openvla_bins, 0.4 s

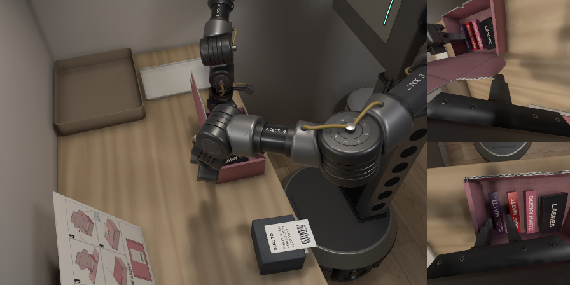R 29 -61 1259, 3 65 76, 40 68 -61, 28. L -17 59 1014, -8 22 97, -12 97 -23, 0. Camera 1770, -3 -65 -76

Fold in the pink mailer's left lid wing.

124 96 114 128 123 123 74 125 125 137 131 127 129 0
